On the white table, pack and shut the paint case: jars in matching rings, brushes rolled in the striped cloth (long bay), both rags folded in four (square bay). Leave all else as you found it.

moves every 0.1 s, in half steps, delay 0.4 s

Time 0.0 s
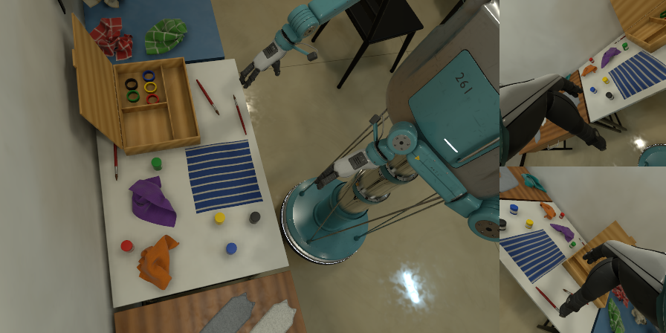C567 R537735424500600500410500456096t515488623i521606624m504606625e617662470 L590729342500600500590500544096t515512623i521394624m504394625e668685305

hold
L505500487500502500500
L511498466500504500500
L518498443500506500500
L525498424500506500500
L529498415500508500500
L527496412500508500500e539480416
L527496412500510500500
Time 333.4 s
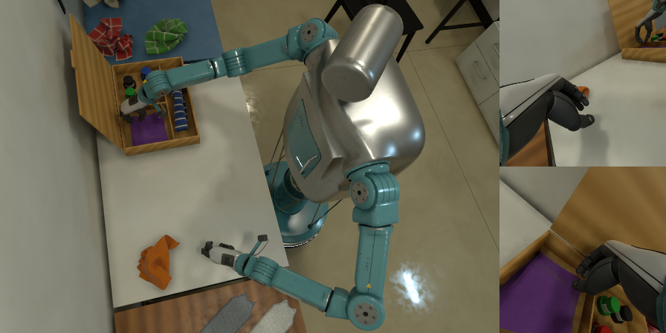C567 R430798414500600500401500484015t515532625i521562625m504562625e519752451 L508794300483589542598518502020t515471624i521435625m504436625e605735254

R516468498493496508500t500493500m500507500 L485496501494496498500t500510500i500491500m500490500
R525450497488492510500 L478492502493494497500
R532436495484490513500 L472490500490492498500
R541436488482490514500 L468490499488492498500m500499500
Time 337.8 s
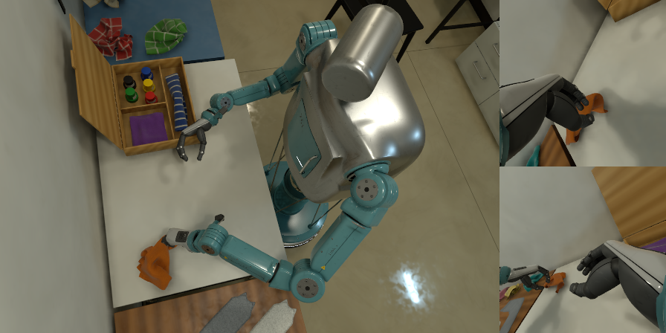C567 R485782372507526404400500493030t515525625i521569625m504570625e569776455 L477797302494599489596502472020t516469624i521434625m504435625e569745271

L495512502493530502500
L495518502493530502500
L494522504495528502500
L494534504495524502500
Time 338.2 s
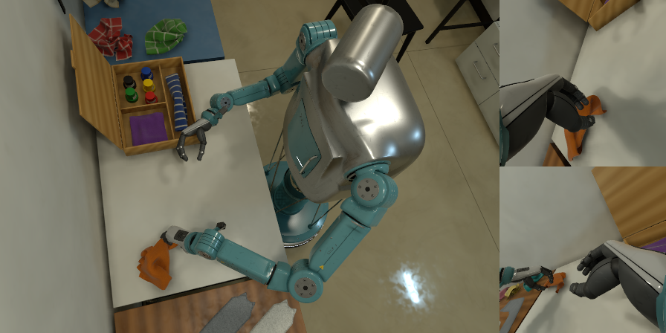C567 R485782372507526404400500493030t515525625i521569625m504570625e569776455 L476800302489598485586501448025t515473624i521433626m504433625e567743271

L493544502497520501500
L495542502499516502500
L498532499499510502500
L500516500499506502500
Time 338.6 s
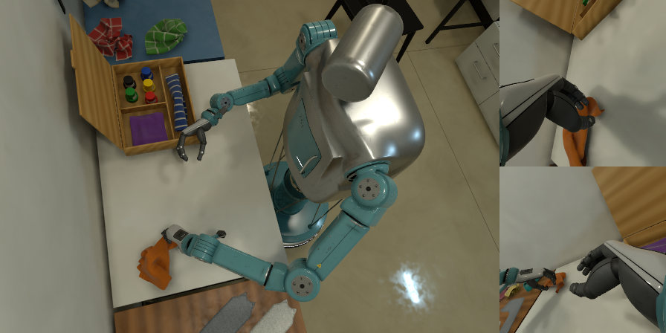C567 R485782372507526404400500493030t515525625i521569625m504570625e569776455 L475805303485597483574500432025t515473624i521433626m504433625e565743272

L500506500
hold
hold
hold
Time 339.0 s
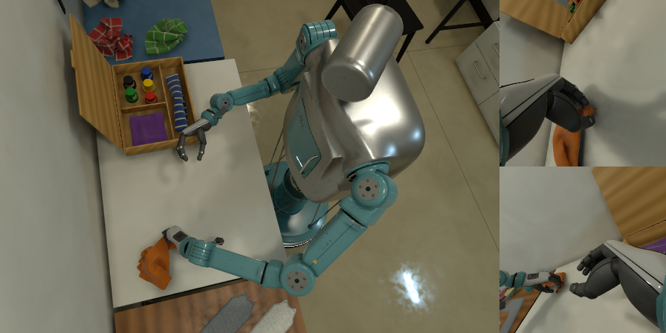C567 R485782372507526404400500493030t515525625i521569625m504570625e569776455 L474812303482597484568500426025t515473624i521433626m504433625e563745275

hold
L500502500
L498504499
L498506499
L498506499
L501506498
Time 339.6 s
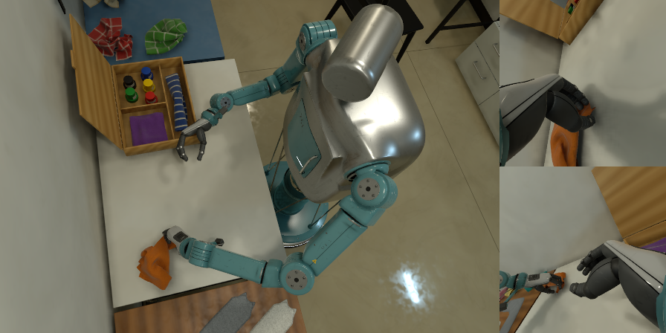C567 R485782372507526404400500493030t515525625i521569625m504570625e569776455 L474812303482597484567500426025t515473624i521433626m504433625e563745275

L501506498
L501506498499500497500
hold
Li501499500
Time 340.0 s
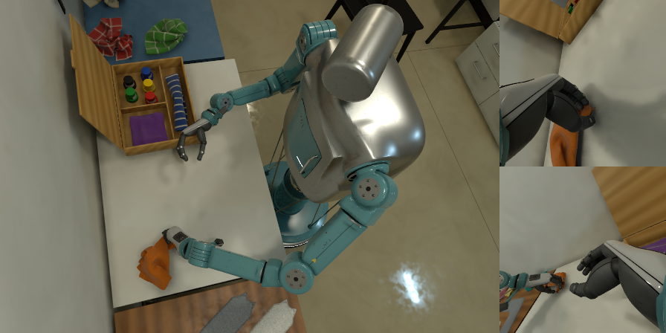C567 R485782372507526404400500493030t515525625i521569625m504570625e569775455 L473813303482597484567501426024t515473624i521434625m504433625e563745276

Li501498500
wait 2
Lt500498500i500500501m500503500
Lt500496500i500503500m500505500
hold
Lt500496500i500504500m500505500
Lt500497500i500504500m500505500
Lt500497500m500505500
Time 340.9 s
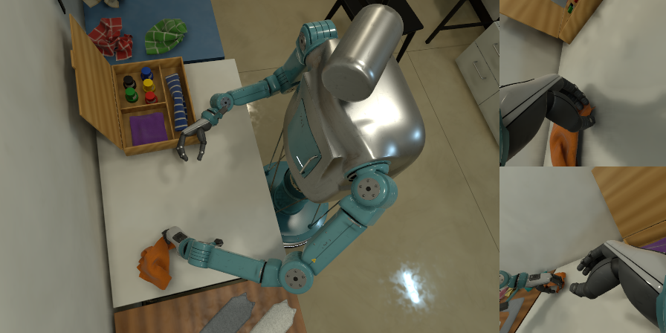C567 R485781372507526404400500493030t515525625i521569625m504570625e569775455 L473813303482597484567500426022t515472624i521434625m504436625e563745276

Lt500497500i500504500m500505500
Lt500497500i500504500m500505500
Lt500497500i500504500m500505500
Lt500497500i500504500m500505500
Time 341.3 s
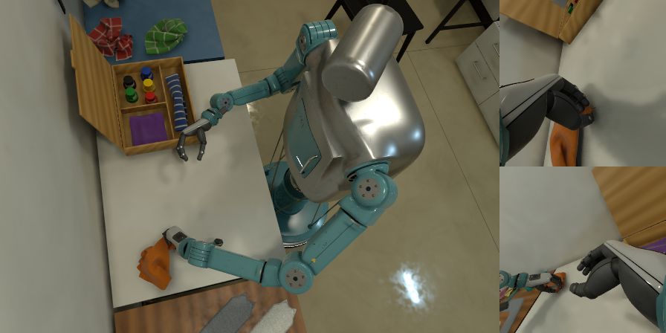C567 R485782372507526404400500493030t515525625i521569625m504570625e569776455 L473813303482597484567500426014t515468624i521437625m504441625e563745276

Lt499497500i500504500m500505499
Lt499496500i500504500m500506499
Li500505500m500505500
Lt500496500i500505500
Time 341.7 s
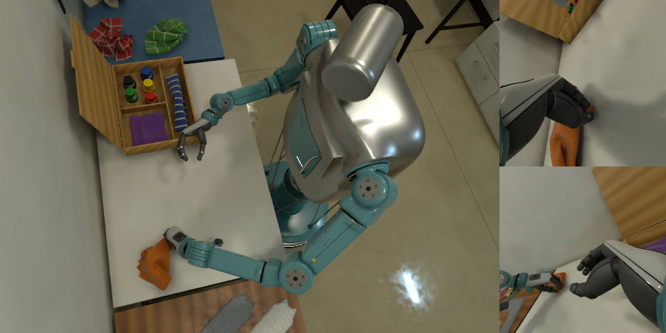C567 R485782372507526404400500493030t515525625i521569625m504570625e569776455 L473813303482597484567500426005t516464624i521442625m504447626e563745276

Lt500495500i500505500
L503508497t500494499i500506499
Lt500492499i500506498
Lt501490497i499506498m500504498
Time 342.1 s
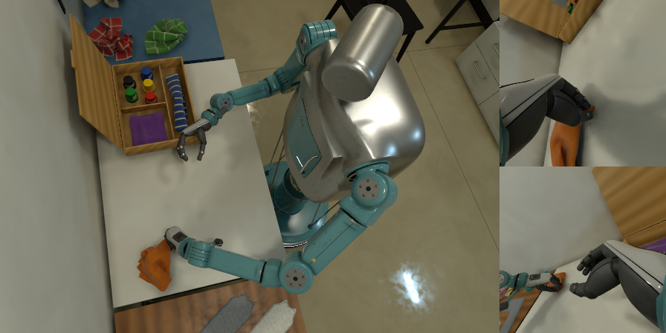C567 R485781372507526404400500493030t515525625i521569625m504570625e569775455 L473812303482597484567500426000t515463625i521446626m504451626e563745276

L503508499t502483494i499511496m500507496
Lt503477491i498515494m501509495
L503506499
hold
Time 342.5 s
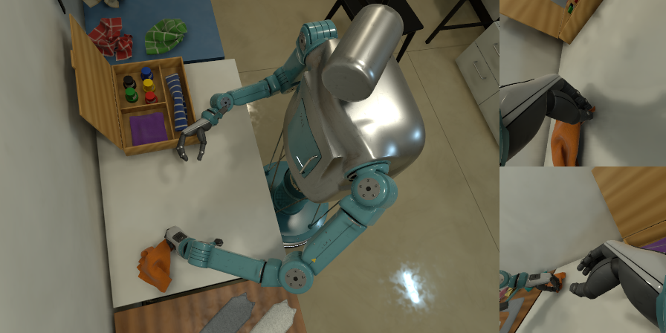C567 R485781372507526404400500493030t515525625i521569625m504570625e569775455 L473812303482597484567500426000t515462625i521448626m504451626e563745276

Lt503477491
L501506498
hold
hold
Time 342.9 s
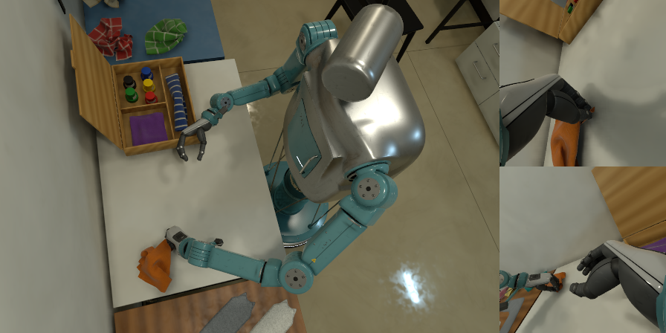C567 R485781372507526404400500493030t515525625i521569625m504570625e569776455 L473812303482597484567500426000t514461625i519448626m505453626e563745276

L501492498501498498500
L501478498
L501460498503498497500
L501450498506496496500
L500444500506496496500
L499444502504496495500
L499444502506492496500
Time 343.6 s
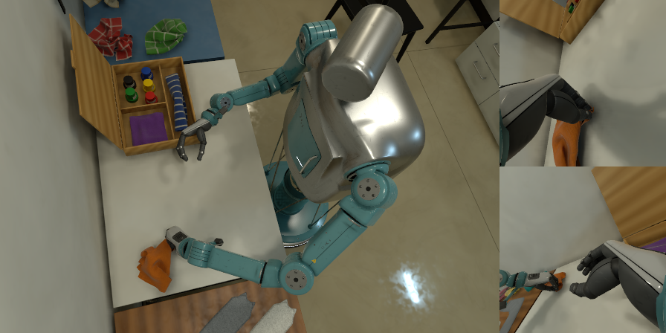C567 R485782372507526404400500493030t515525625i521569625m504570625e569776455 L474808303484597485568500427000t514461625i519448626m505453626e563744274

L503446503508488497500
L503446503510484495500
L503446503512480496500
L503448503512480496500
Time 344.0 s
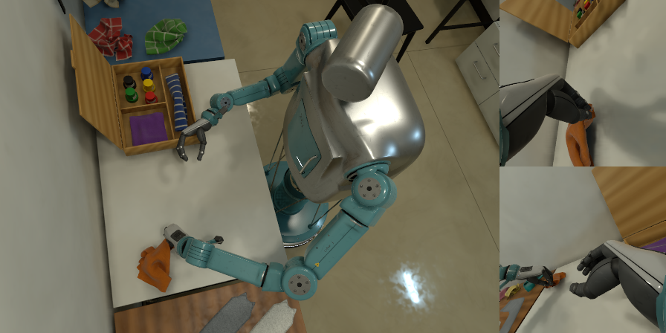C567 R485782372507526404400500493030t515525625i521569625m504570625e569776455 L474797303487598488571500430000t514461625i519448626m505453626e563740271

L505446504511480498500
L506446507511482498500
L507448509512482496500
L509448510512480496500
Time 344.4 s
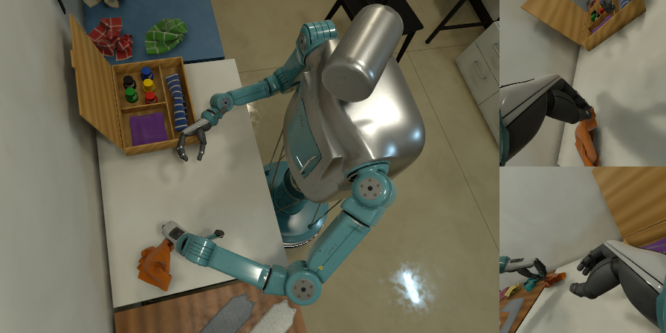C567 R485782372507526404400500493030t515525625i521569625m504570625e569776455 L475785304491599494580504440000t514461625i519448626m505453626e565737268

L511448511513480499500e508482484
L512448509513480501500
L513450511515478501500
L516450515516478502500
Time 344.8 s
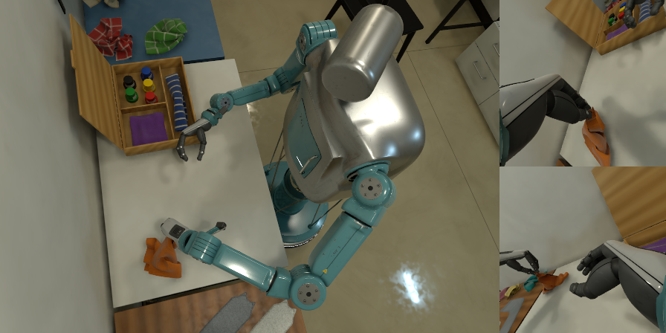C567 R485782372507526404400500493030t515525625i521569625m504570625e569776455 L476775306493600501586506450000t514461625i519448626m505454626e566734265

L518452513516478502500
L518452513515478501500
L518452515515478501500
L518452515515478501500
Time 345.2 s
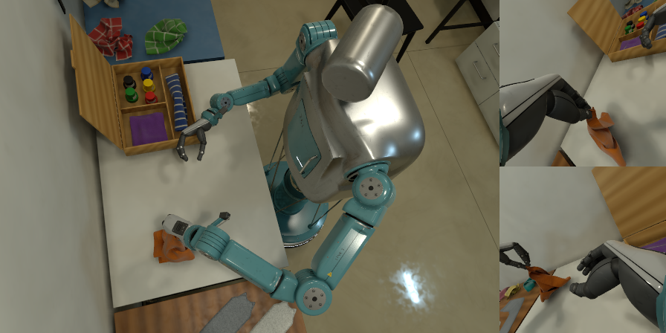C567 R485782372507526404400500493030t515525625i521569625m504570625e569776455 L479765308492599510593511465000t514460625i519448626m505454626e569731262

L518454513515480501500
L515462512512484502500
L511474511508488501500
L506486507506492500500
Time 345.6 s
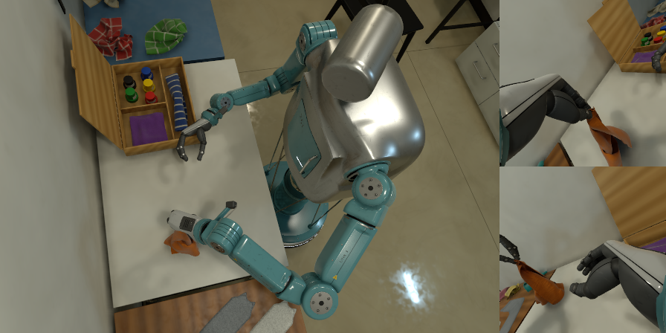C567 R485782372507526404400500493030t515525625i521569625m504570625e569776455 L482754312488597519597515482000t515460625i519448626m505454625e571730260

hold
hold
hold
hold
